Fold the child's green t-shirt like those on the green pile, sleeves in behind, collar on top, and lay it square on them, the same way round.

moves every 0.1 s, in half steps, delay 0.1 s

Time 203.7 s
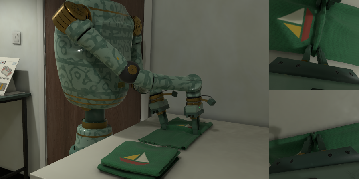C508 R571595562512599493452500412021e496527547 L539594578531594483452500412021e509552658

hold
hold
hold
R500506500500500500495 L500508500500500502494
hold
L500506502
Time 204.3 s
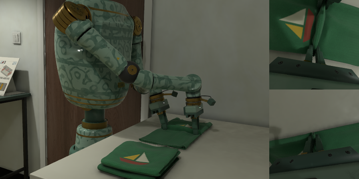C508 R571595562513599494452500412011e496527547 L539594578530594483452500412010e509552658

hold
R499506498500500500496 L500508502502500500497
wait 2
L500506502
R498506500
hold
L500508502
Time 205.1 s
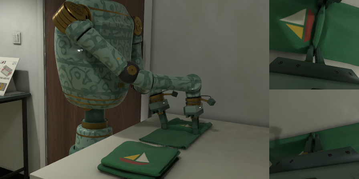C508 R571595562513599494452501412008e496527547 L539594578530594483452500412008e509552658

hold
hold
hold
L500506502
hold
L500508502
hold
hold
hold
R498508500
hold
R498506500
L500506502
hold
L500508502
hold
hold
hold
hold
hold
L500506502
hold
L500508502
hold
hold
hold
hold
hold
hold
hold
L500506502
hold
L500508502
hold
hold
hold
hold
hold
hold
L500506502
hold
L500508502
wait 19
R499500498 L500500502
R499494498 L500494500
R499488498e497504503 L499488498
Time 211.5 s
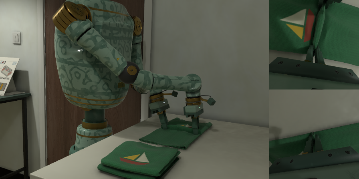C508 R571594562513599494452500412008e495527546 L539593578530594483452500412008e508552658

R497482497e495506503 L497482497
R497478497500500502500e496504499 L497478497
R498476493e499502498 L497476497
R498476493e497504497 L497476495
R498476493 L497474495
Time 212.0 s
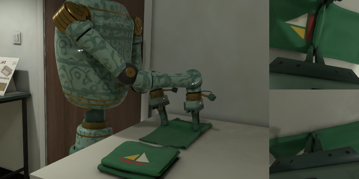C508 R570588561512599494452500412008e494529546 L539587578530594483452500412008e506553655

R496474493498502500500 L495474495
R496472493 L496474493
R494474492 L496474491
R494476492499500498500 L494474490499500498500
R494476490 L494474490
